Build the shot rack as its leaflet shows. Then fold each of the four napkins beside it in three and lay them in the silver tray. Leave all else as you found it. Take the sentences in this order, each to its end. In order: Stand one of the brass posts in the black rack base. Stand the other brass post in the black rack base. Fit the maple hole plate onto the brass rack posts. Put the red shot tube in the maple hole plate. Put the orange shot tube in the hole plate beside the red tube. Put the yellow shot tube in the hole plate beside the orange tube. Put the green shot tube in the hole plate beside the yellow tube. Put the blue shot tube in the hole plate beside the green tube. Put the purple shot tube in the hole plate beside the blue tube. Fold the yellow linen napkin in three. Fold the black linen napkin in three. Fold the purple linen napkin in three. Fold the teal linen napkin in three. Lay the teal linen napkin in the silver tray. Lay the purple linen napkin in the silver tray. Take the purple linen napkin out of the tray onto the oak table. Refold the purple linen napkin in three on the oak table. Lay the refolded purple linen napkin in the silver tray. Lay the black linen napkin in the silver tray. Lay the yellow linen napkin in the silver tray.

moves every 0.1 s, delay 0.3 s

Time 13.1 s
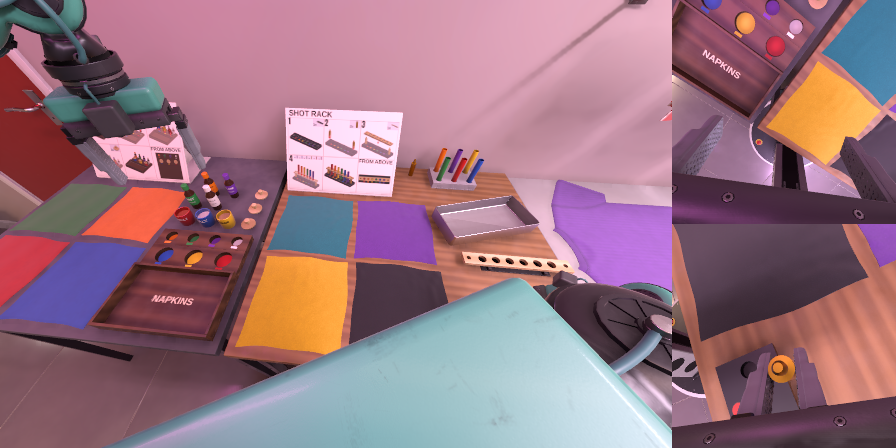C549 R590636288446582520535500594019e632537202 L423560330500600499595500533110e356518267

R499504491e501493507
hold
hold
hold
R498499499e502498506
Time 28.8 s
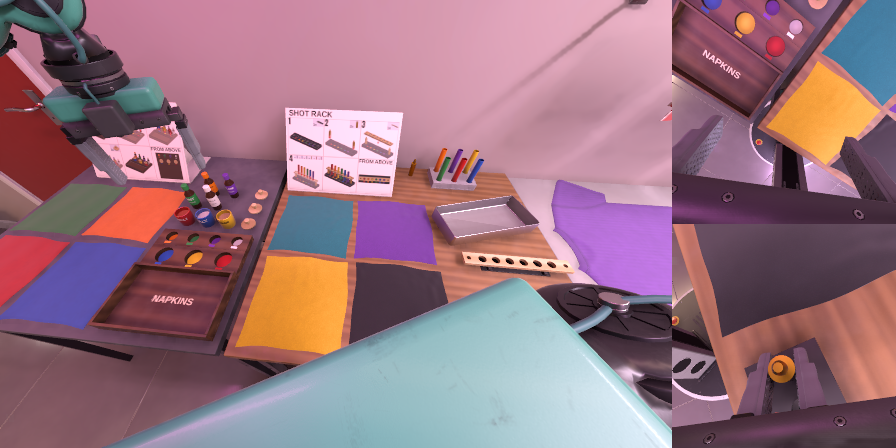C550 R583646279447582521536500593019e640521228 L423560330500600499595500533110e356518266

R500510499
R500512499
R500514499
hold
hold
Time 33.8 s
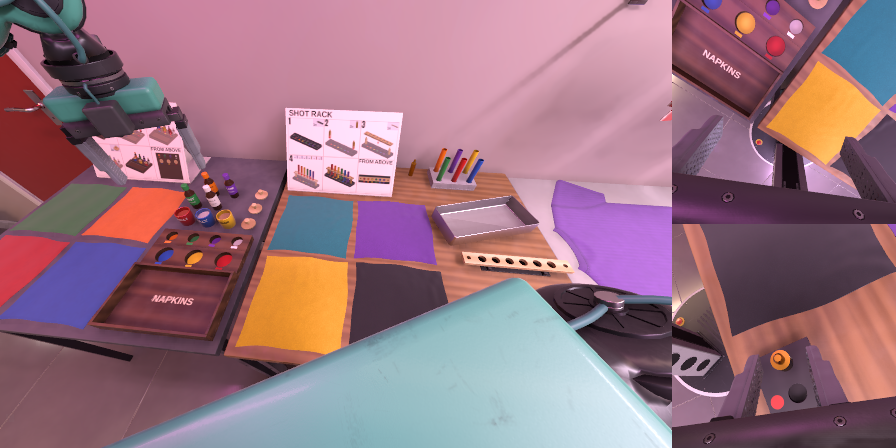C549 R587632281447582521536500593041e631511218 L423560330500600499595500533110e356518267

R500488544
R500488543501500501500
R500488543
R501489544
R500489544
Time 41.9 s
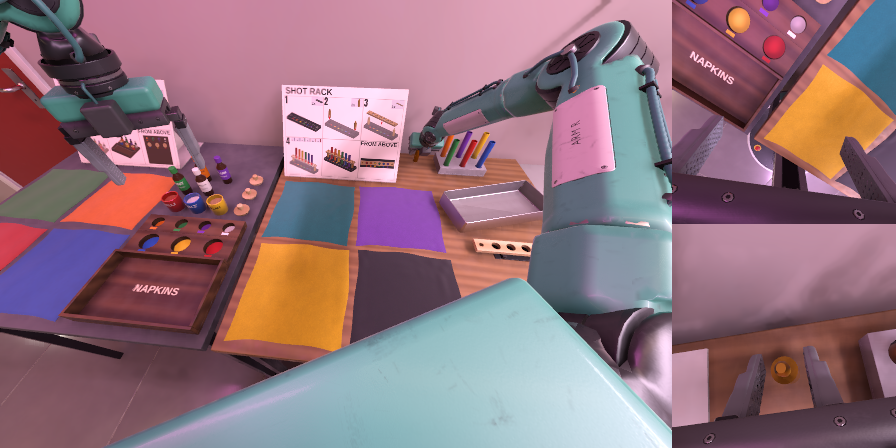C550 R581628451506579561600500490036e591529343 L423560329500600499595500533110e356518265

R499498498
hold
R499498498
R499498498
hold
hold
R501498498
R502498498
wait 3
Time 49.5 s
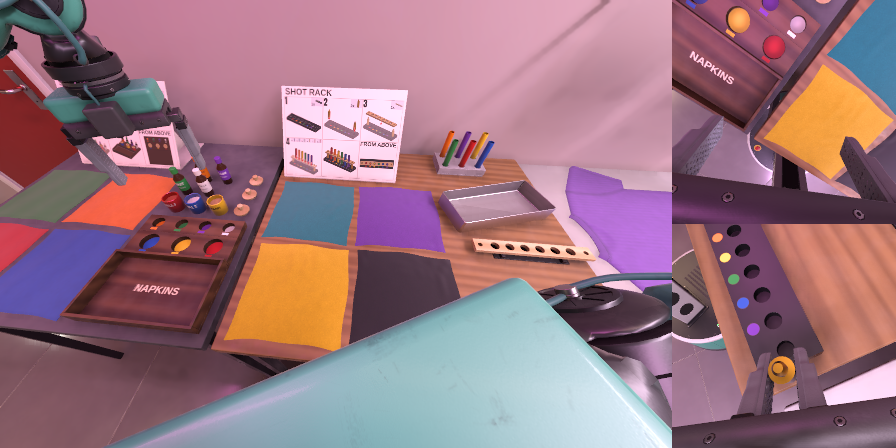C550 R659621268443579522536500593019e634502250 L423560330500600499595500533110e355518266

R498499500
R495500501500500499500
R492500501
R489501502
R488501503499500499500
R489501503
R491501501
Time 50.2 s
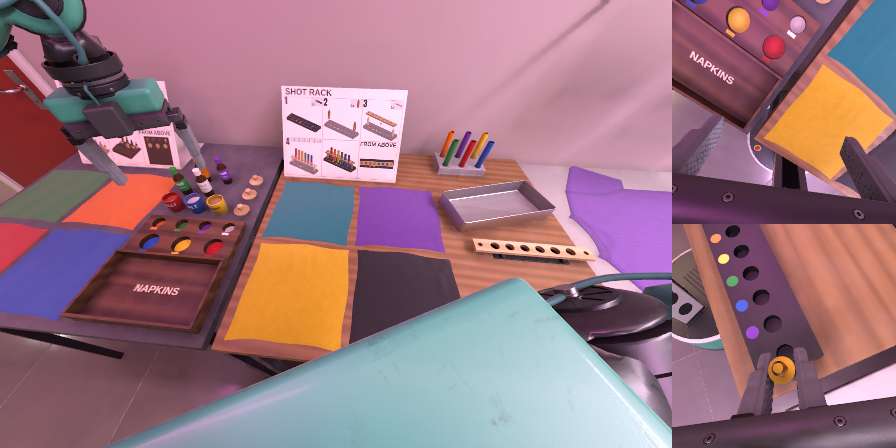C550 R657621269444580522536500593019e634501250 L423560330500600499595500533110e355518266

R494501501
R497499500
hold
hold
hold
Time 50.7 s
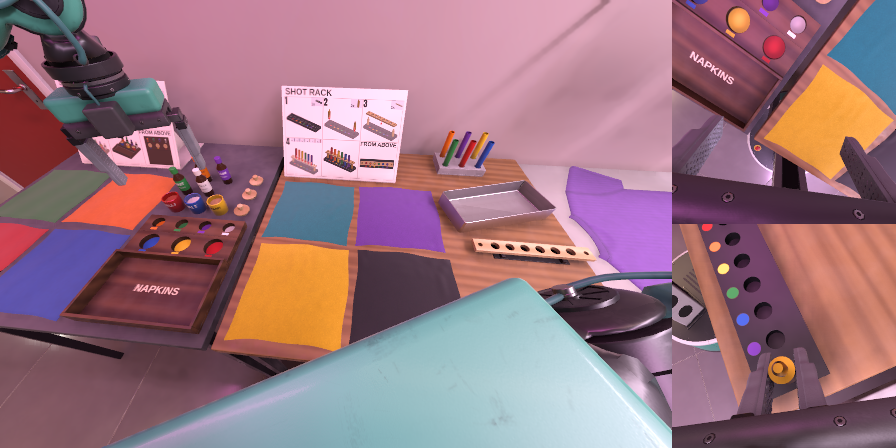C550 R652623270445581521536500593019e633500250 L423560330500600499595500533110e355518266

R499500499
R499501499
R499501499
R499501499
R499502499
R500503498
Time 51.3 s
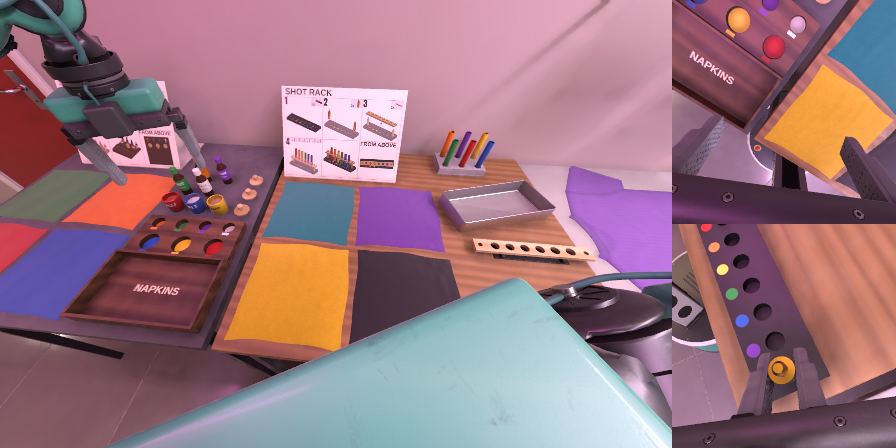C550 R652623271445581521536500593019e633500250 L423560330500600499595500533110e355518266

R500503498
R500503499
hold
hold
hold
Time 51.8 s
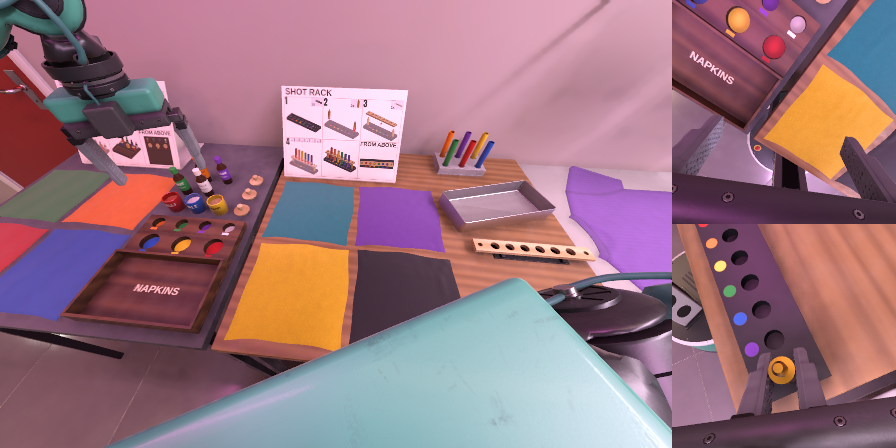C550 R652625271444580521536500593019e634501250 L423560330500600499595500533110e355518266

hold
R500501498
R500503498
R499503499e502504494
R500503499e502504490
R500502499e502504494
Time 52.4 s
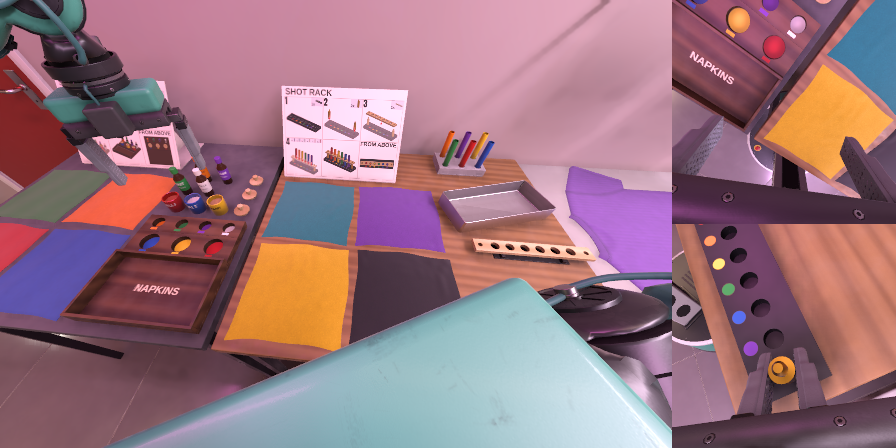C550 R652626271444581521536500593019e634502250 L423560330500600499595500533110e355518266

R500503499
hold
hold
R500505499
R500506499
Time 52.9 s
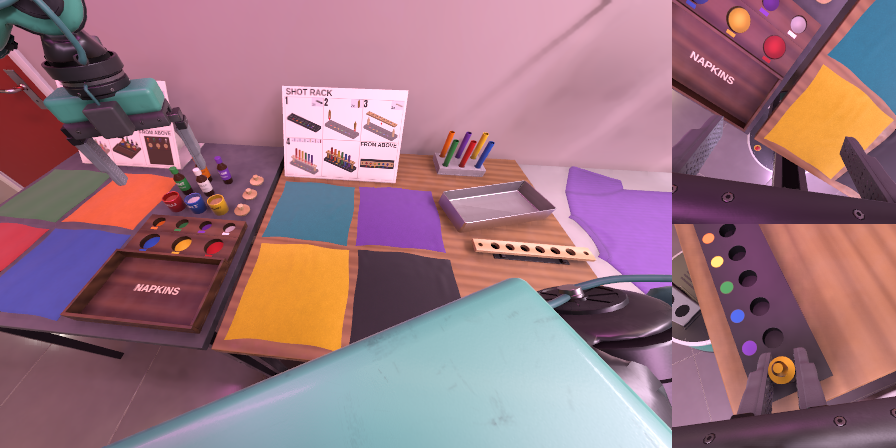C550 R652627271444580521536500593019e636504247 L423560330500600499595500533110e356518267

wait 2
R500505499
R500503499
R500501499
R500499499
R500498499
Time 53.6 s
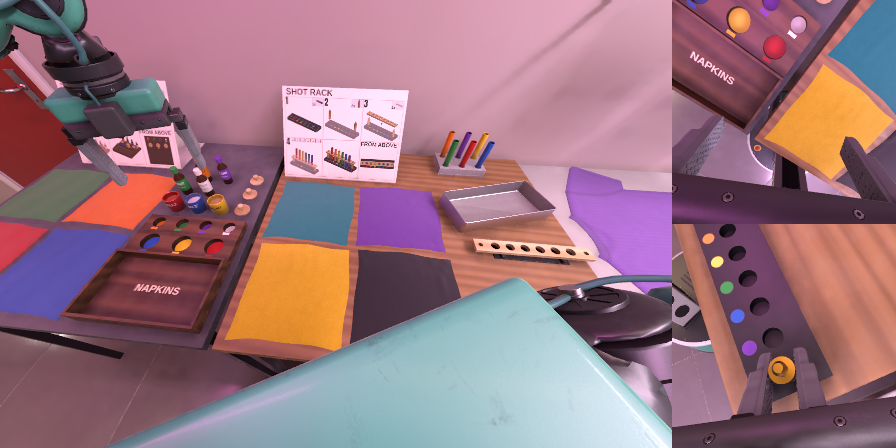C550 R652627271444580521536500593019e636504247 L423560330500600499595500533110e356518267

R500497499
hold
hold
hold
hold
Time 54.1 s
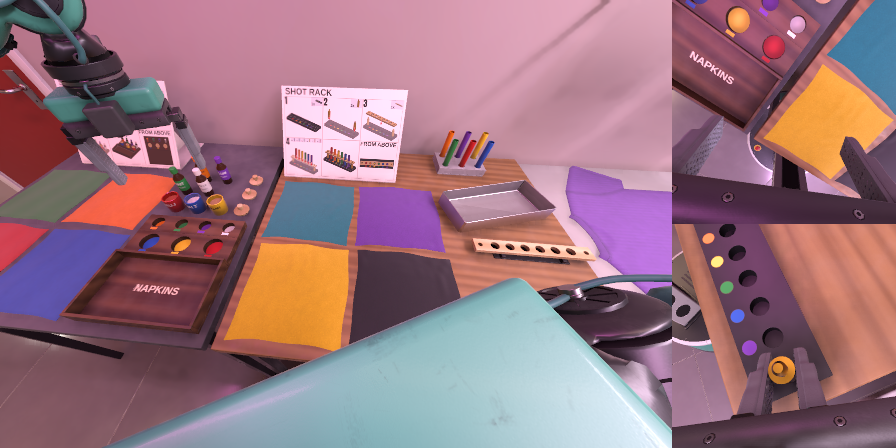C550 R652627271444580521536501593019e635503247 L423560330500600499595500533110e355518266

R499500499
R499501499
R500501499
R500501499
hold
hold
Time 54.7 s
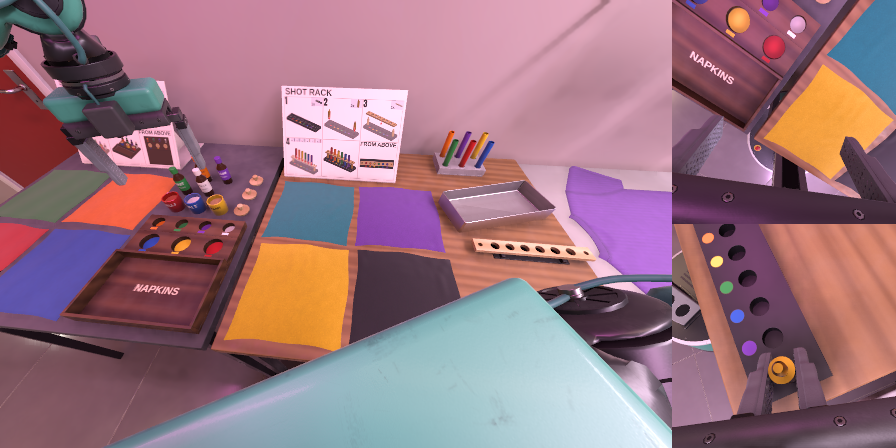C550 R652627271444580521536500593019e635503247 L423560330500600499595500533110e355518266

R500501499500500499536
hold
hold
R499500499
hold
hold
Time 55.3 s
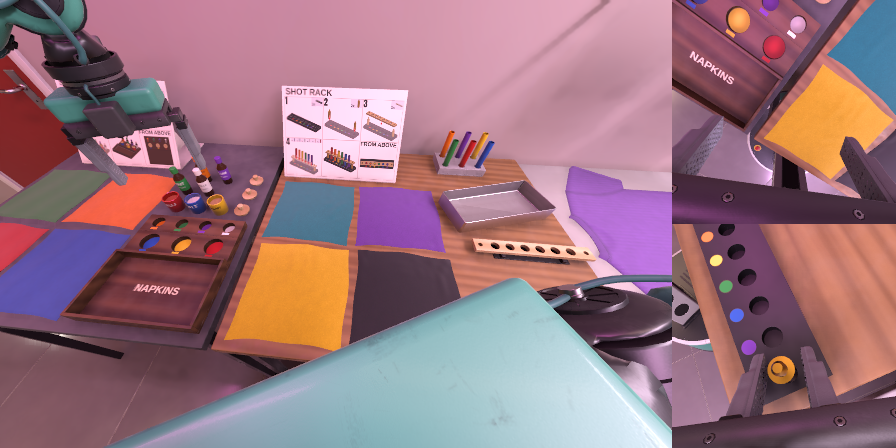C550 R652628271445581521536500593042e635504247 L423560330500600499595500533110e356518266

hold
hold
R501491498500500500505
R503482498
R505471498
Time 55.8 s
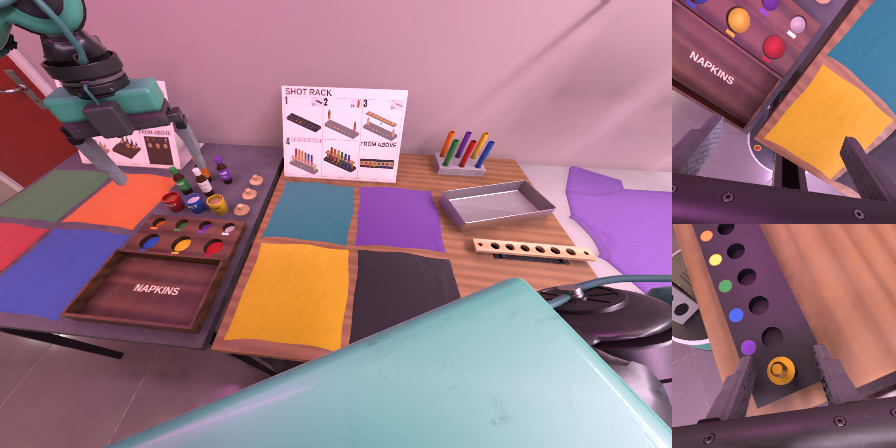C550 R652628271445581521536500593055e635504247 L423560330500600499595500533110e355518266

R506465500500499500500
R503466511500497499500e486481508
R498473525500496499500
R493484536500495498500
R491492540500494498500
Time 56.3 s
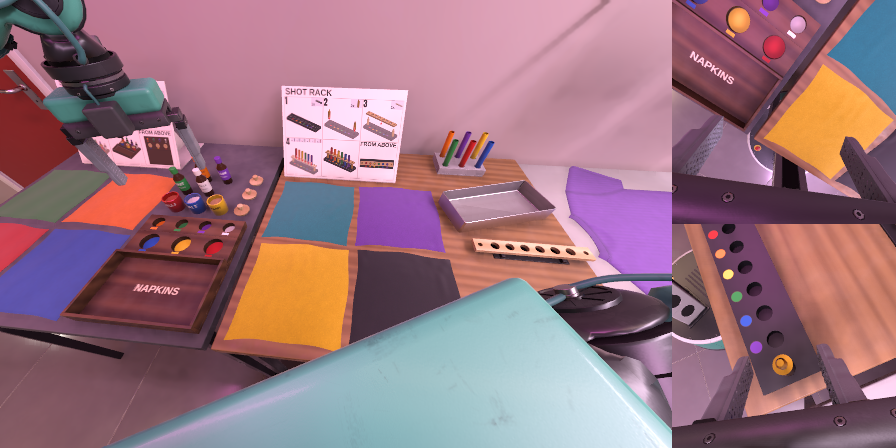C549 R654615271445581520535500594060e630497246 L423560330500600499595500533110e355518267

R489496541500493498500e498496523
R490496542500493497500
R490496542500494497500
R489496542500494497500
R489498542500494497500e499502524
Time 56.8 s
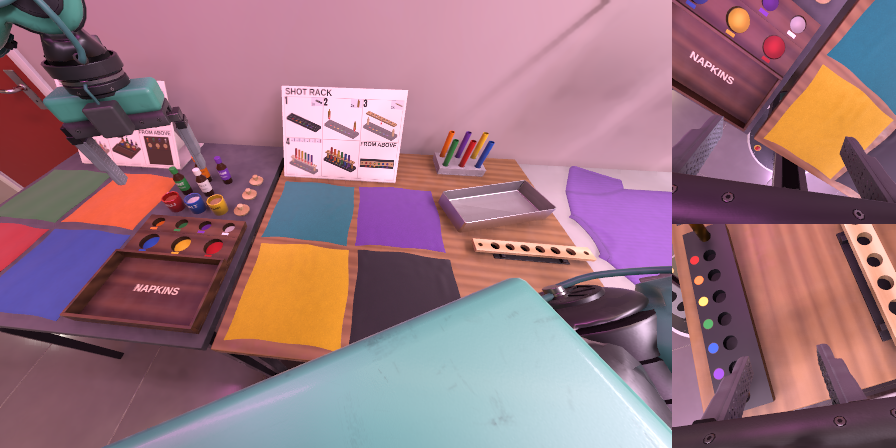C550 R651609292447584513524500597060e627492256 L423560330500600499595500533110e355518266

R490502541500495498500e500505526
R489508540500496499500e504510526
R489513539500497499500
R489519535
R490522530
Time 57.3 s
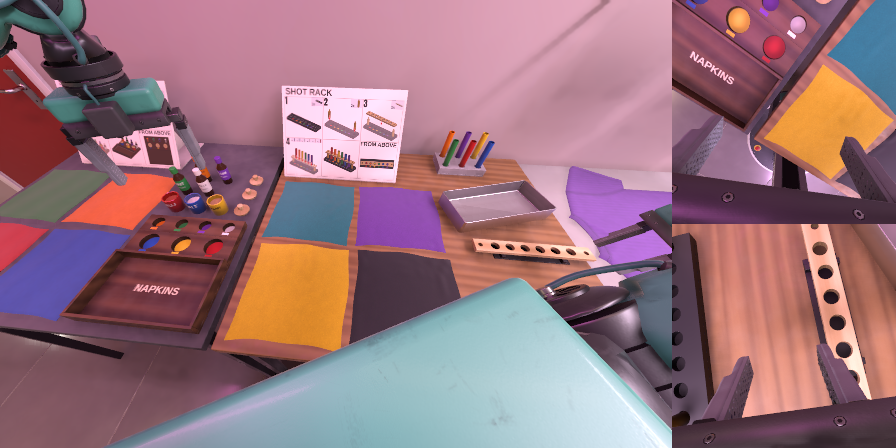C550 R646609316450586506513500599060e626492268 L423560329500600499595500533110e356518266

R492518522
R495512514
R497505506
hold
hold
